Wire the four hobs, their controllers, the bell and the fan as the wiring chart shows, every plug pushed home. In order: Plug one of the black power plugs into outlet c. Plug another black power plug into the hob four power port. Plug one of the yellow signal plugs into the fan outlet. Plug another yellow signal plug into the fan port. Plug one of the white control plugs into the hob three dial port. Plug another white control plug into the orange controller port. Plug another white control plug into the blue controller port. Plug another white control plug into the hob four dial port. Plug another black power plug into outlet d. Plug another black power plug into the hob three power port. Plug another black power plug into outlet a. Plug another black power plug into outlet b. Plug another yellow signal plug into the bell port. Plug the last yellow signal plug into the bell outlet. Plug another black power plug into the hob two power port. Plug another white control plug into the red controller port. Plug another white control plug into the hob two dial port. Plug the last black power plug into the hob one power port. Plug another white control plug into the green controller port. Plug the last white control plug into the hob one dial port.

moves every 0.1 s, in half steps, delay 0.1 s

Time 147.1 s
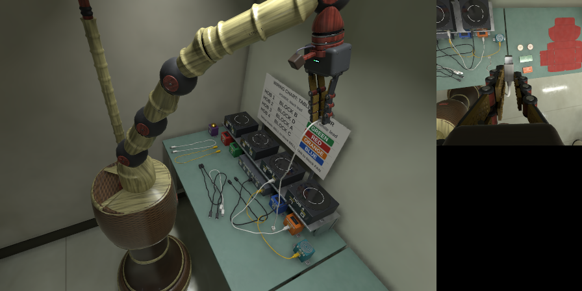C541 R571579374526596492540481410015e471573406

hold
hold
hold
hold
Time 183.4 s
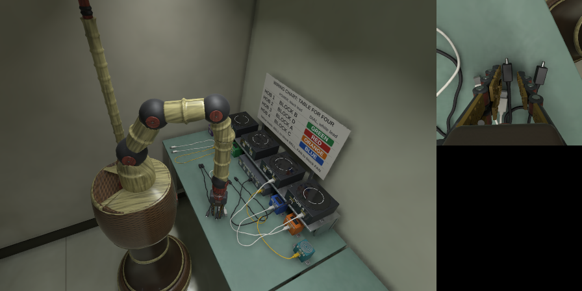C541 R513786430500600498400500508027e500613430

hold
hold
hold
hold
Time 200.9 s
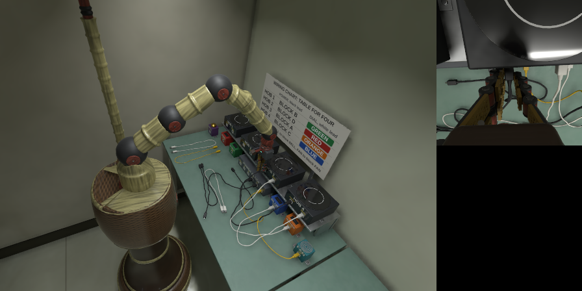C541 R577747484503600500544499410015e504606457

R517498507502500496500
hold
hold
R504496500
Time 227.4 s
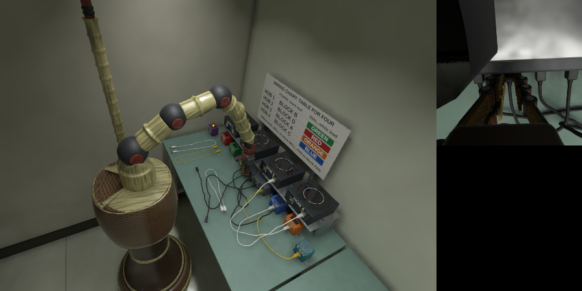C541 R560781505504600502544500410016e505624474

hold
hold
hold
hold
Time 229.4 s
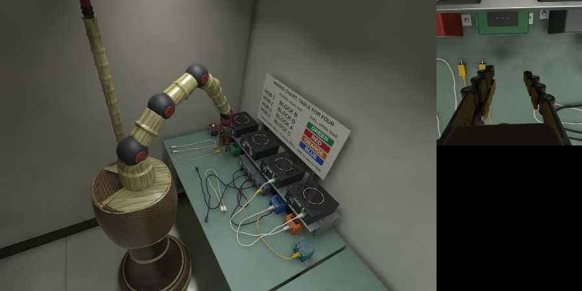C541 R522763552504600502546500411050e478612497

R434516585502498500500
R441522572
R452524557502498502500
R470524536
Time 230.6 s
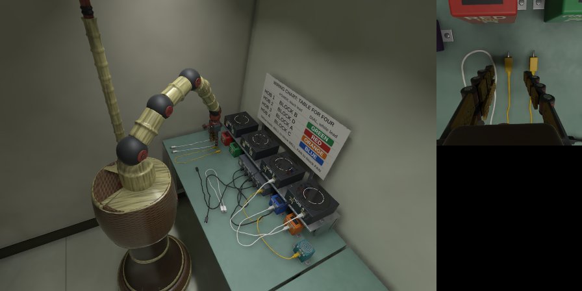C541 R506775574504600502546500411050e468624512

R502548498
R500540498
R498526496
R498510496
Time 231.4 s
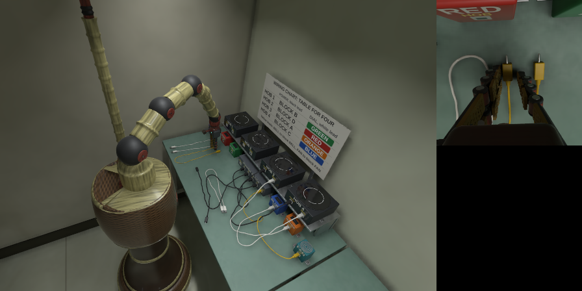C541 R507786574504600502544500410027e470634515

hold
hold
hold
hold
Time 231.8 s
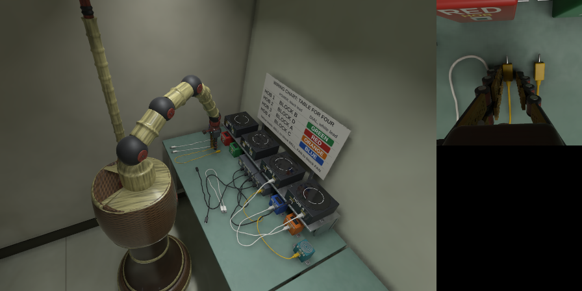C541 R507786574504600502544500410016e470634515

hold
hold
hold
hold
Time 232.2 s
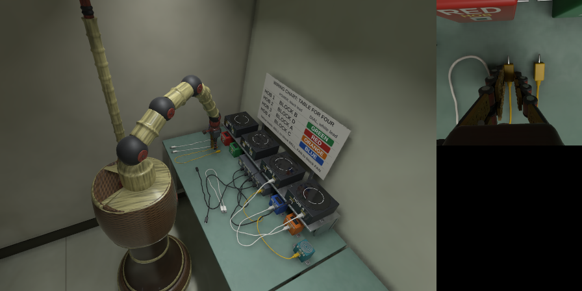C541 R507786574504600502544500410015e470634515

R498486498
R498470498
R490448505
R477432514
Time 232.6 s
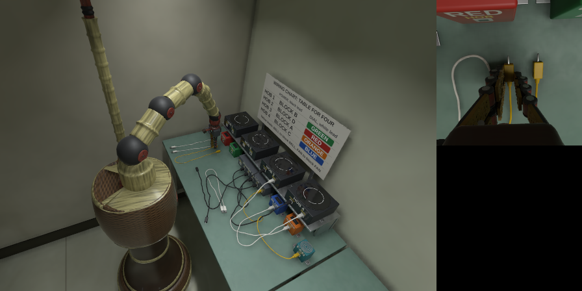C541 R506781574504600502544500410015e469630514

R458436531
R439452552500500500500
R429478569
R429498577
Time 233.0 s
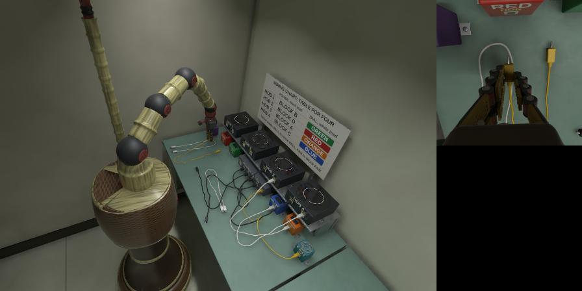C541 R495771585505600502544500410015e460626517

R435516579
R445524580
R457528573
R468528560
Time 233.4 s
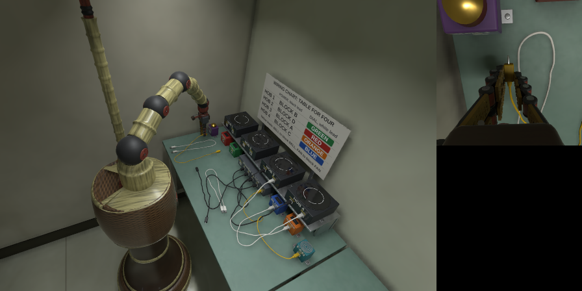C541 R484776600505600501544499410015e454634524

R487522547
R506514532
R519506521
R527498512
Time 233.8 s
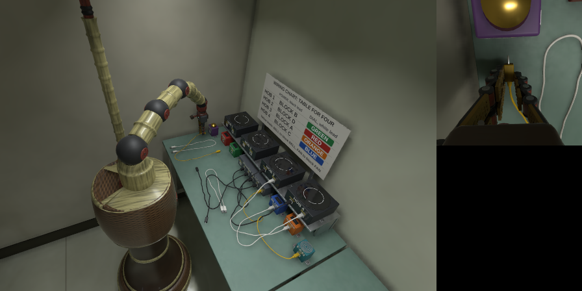C541 R483781610505600502544500410015e452647528

R521496507
hold
R500496498502500498500
hold
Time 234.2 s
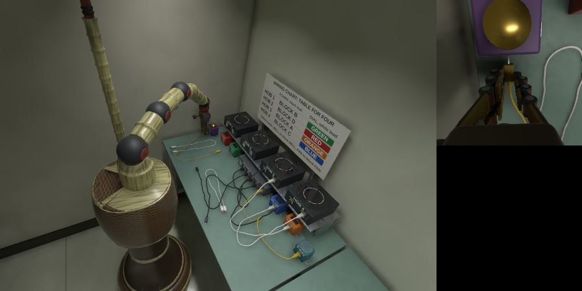C541 R486781612504600502544500410015e454651528

hold
R504494496500500502500
R510494497
R516494503498500502500
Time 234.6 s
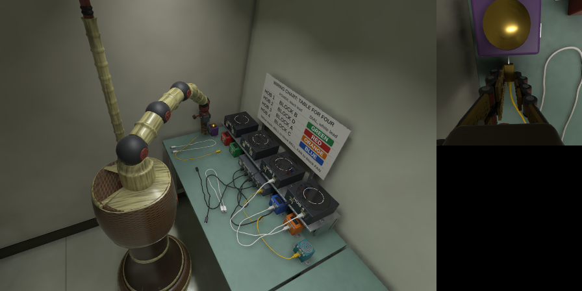C541 R487781612504600503544501410015e455651528

R521494507
R514496503500500500500
hold
hold
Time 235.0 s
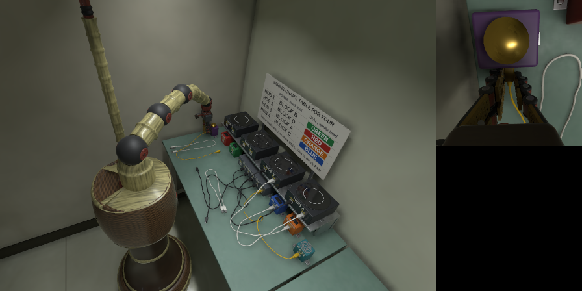C541 R490781613503600502544500410015e456654528

hold
R512496503
R523496508
hold
R514496505
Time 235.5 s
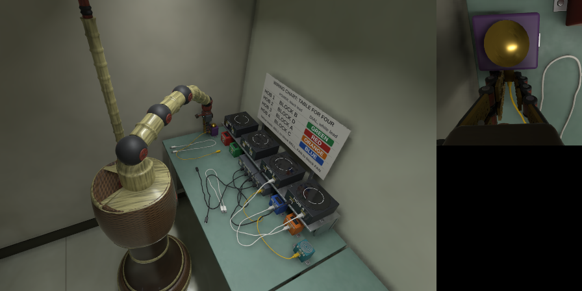C541 R491781614503600501544500410015e457657528

hold
hold
R502496498
R496496494
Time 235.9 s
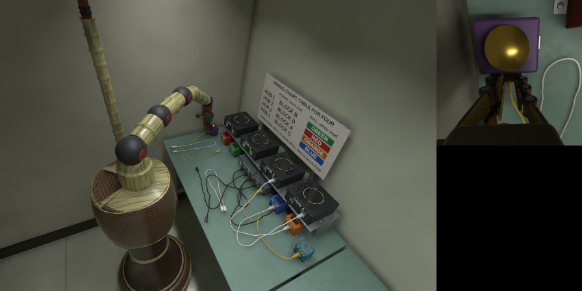C541 R491781614503600501544500410015e457657528

R494494494
hold
hold
R497494492500500500535
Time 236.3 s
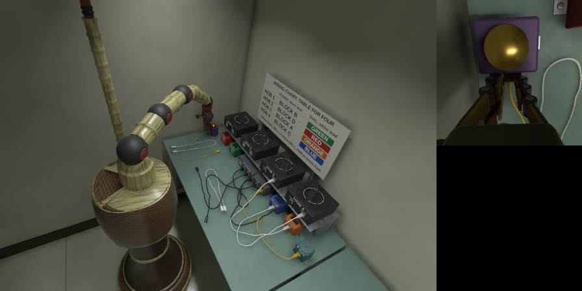C541 R491781614503600502544500410015e456655528

hold
hold
R496494494
hold
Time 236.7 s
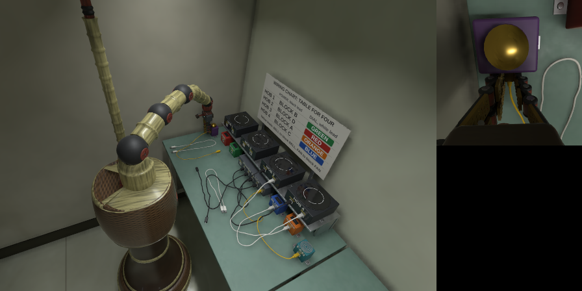C541 R491781614503600502545500410020e456654528

hold
hold
hold
hold
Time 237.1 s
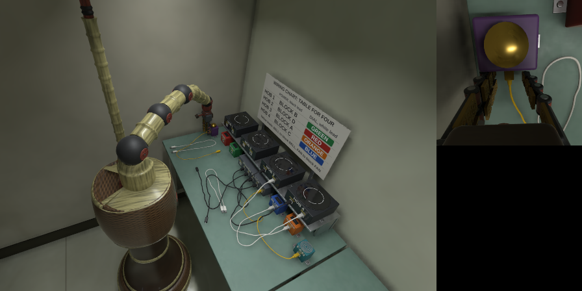C541 R491781614503600502545500410050e456655528

hold
R498488496
R498474496
R499460486
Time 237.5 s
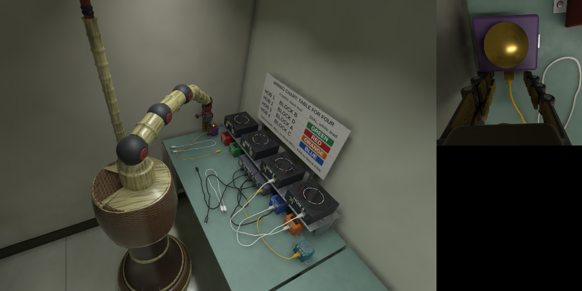C541 R491780614503600502544500410050e456653528

R504454472
R510454449
R521456424500498500500
R528460408
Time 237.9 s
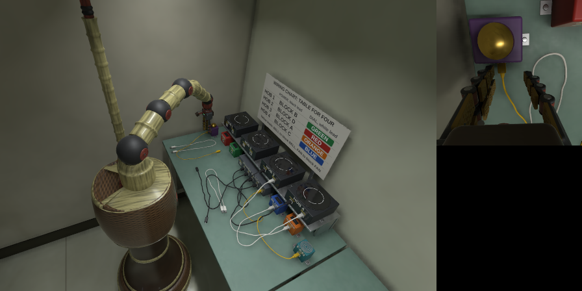C541 R492773608504600502545500410050e457642525

R533468401498496502500
R535478401
R539486401498496500500
R541494403498496500500
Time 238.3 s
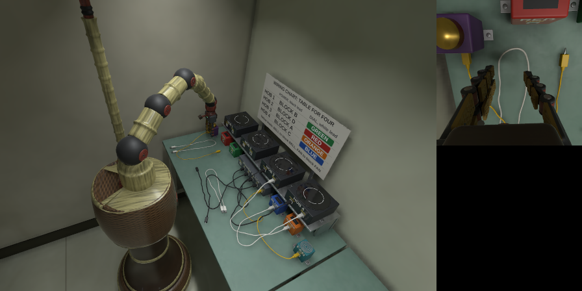C541 R500766586503600503547501412050e463623514

R541502405
R540510413498498500500
R535518427498498500500
R524522448
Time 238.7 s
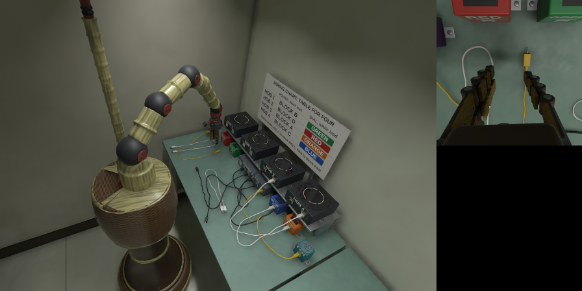C541 R509768567503600503549501413050e470619506

R514524471
R505516486
hold
hold
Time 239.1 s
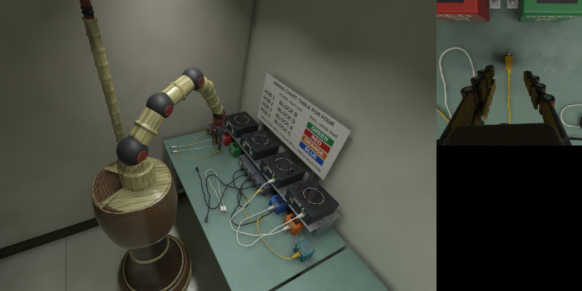C541 R512773562502600502549500413050e472621506

hold
hold
R502514500500504498480
R504532504502508498500
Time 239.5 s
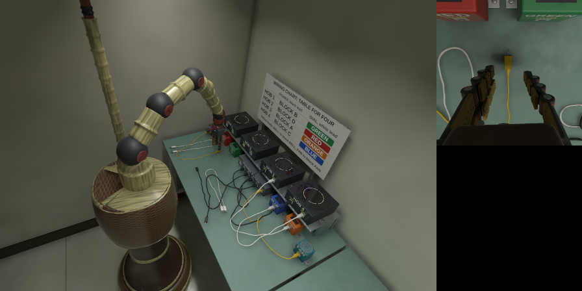C541 R512773562503600502549500413050e473621506

R502548502502508498500
R500548502502506498500
R498540498
R498526498
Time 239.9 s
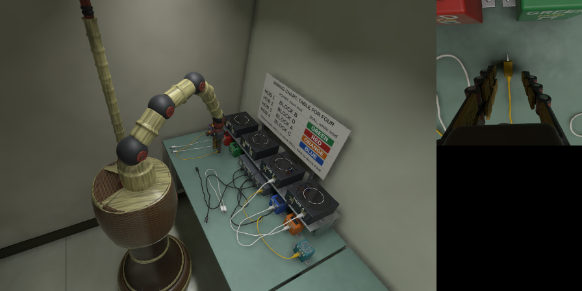C541 R513783563504600502544500410035e474630509

R500510496
hold
hold
hold
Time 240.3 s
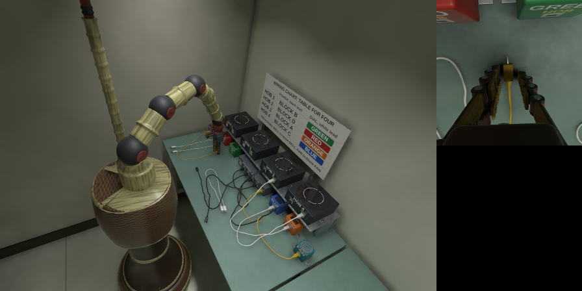C541 R513786563504600502544500410030e475631509

R498498498500500500470
hold
hold
hold
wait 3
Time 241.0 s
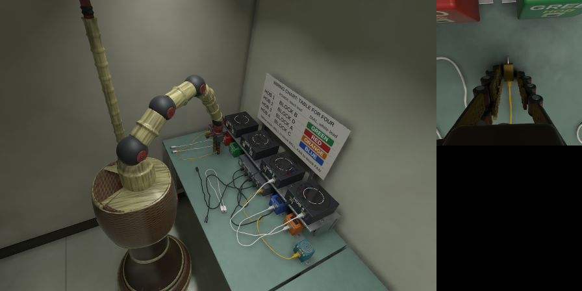C541 R512786563504600502544500410019e475631509

hold
hold
hold
R500486498
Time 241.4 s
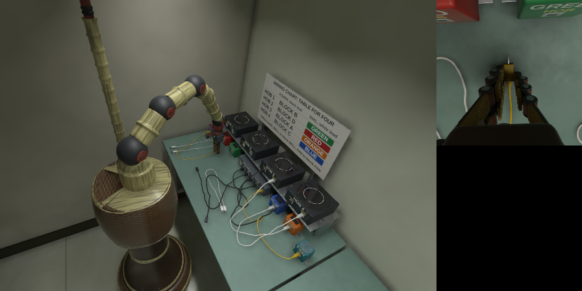C541 R513786563504600502544500410015e475631509

R500470498
R505452486
R511440463
R526444440
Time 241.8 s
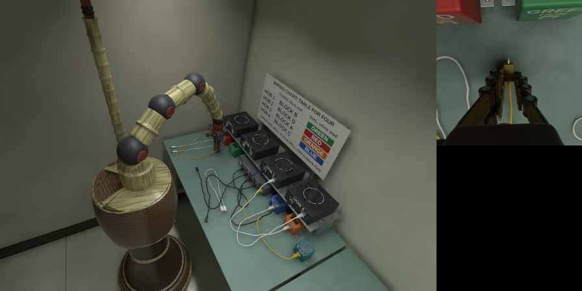C541 R513781562504600502544500410015e474627508

R538460419
R546482407
R550498406
R552508410
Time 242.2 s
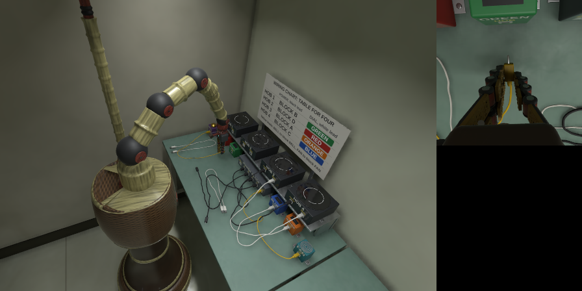C541 R520773546504600503544501410015e479617498

R552518412498500498500
R551524422
R546524439
R539520461500500498500
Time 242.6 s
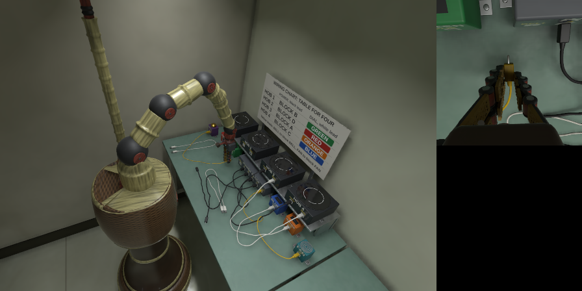C541 R533778527504600502544501410015e490620488

R535514482
R532504500
R529498508
R521496507
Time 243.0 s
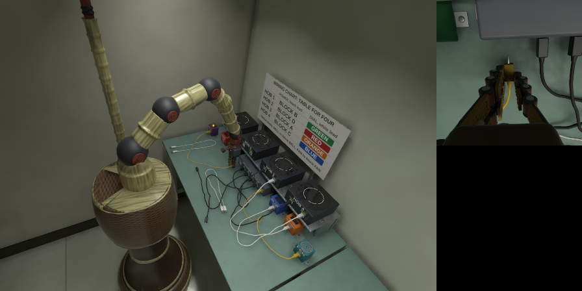C541 R541781524504600502544500410015e493623486

hold
hold
R498496498
hold
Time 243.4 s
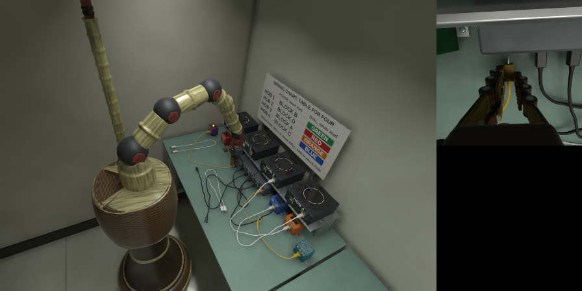C541 R543781525505600502544500410015e494624486

hold
R502496500
R508496503500500502500
R517496507
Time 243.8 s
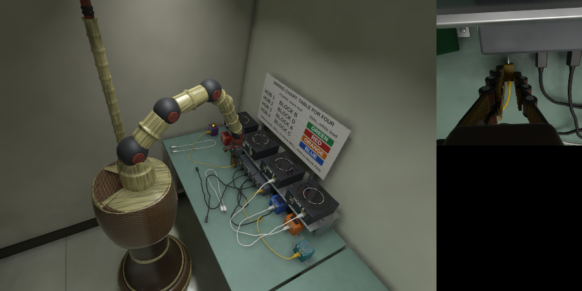C541 R543781526505600502544500410015e494625487

R521496507
R514494505
hold
hold
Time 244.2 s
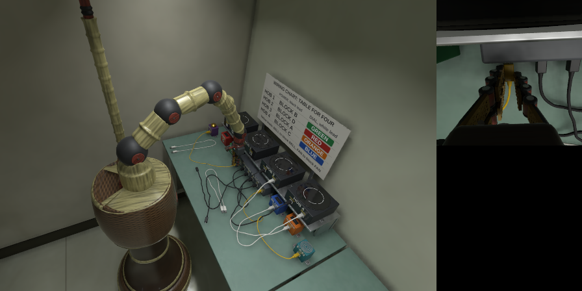C541 R546781527503600502544500410015e495626487

hold
hold
R512496505
R523496510
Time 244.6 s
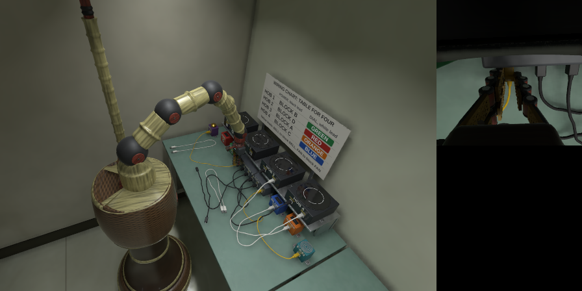C541 R546781527503600502544500410015e495627487

hold
hold
R512498505
hold
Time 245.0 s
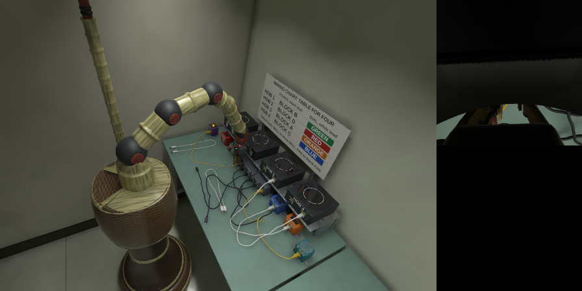C541 R548781528503600502544500410015e496628487

R510496505
R504496502
R496496498
R494496496
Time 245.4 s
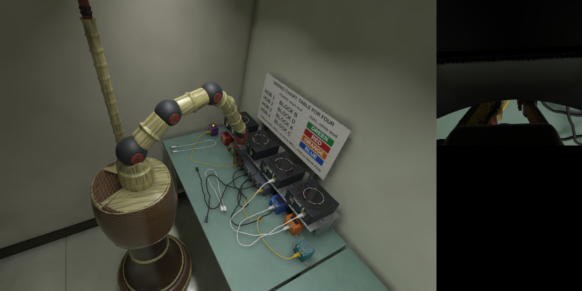C541 R548781528503600502544500410015e496628487

hold
R496496496
hold
R496496496500500500535
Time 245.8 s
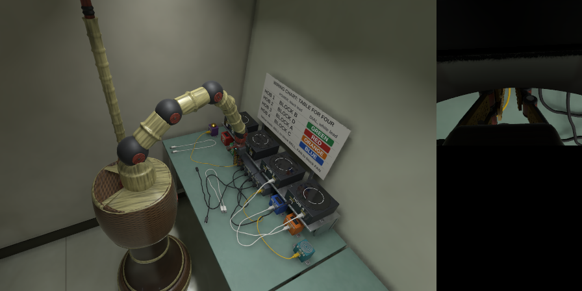C541 R548781528504600502544500410015e495627487

hold
hold
hold
hold
hold
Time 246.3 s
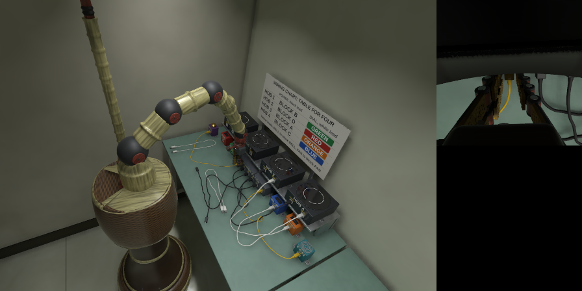C541 R547781528504600502544500410031e495626487

hold
hold
hold
hold
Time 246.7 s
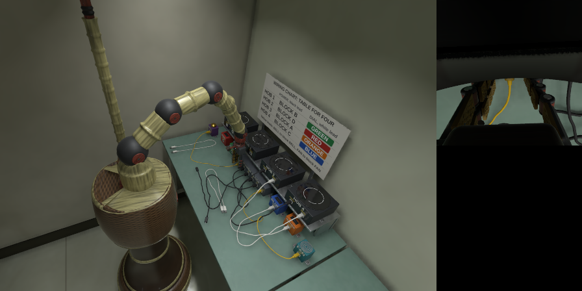C541 R547781528504600502544500410050e495627487

R498492498
R498478496
R495462492500504500500
R482452475500512500500
R467450452500522500500
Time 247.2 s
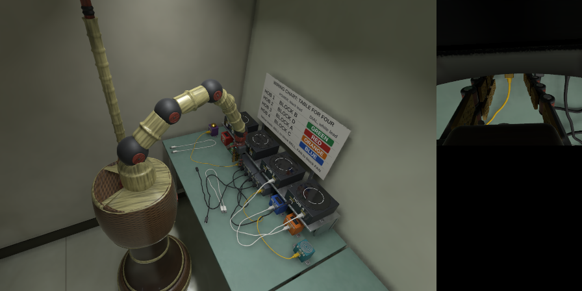C541 R547776527504600502542500409050e493621485

R455454429500534500500
R446460414500546502500
R445468406500554502500
R447474405498556502500
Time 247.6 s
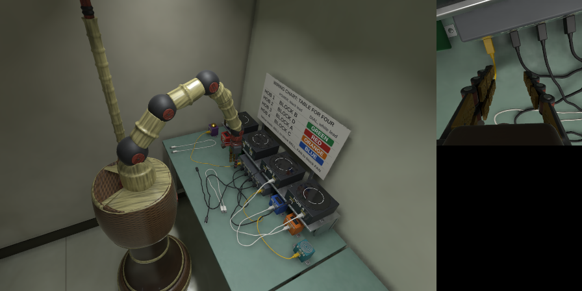C541 R538768514504600502521501402050e489610479

R449480407498558502500
R452484409498562502500
R452486409500564502500
R456486411500564502500
